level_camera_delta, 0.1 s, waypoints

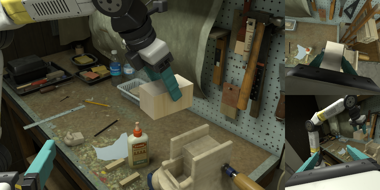R -197 258 302, -7 26 96, 100 1 7, 110. L 48 321 596, 37 90 23, 51 0 -86, 64. Camera 753, -1 49 87, 100 3 0

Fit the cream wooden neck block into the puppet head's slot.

R500500501500500500500 L544504450500500500490
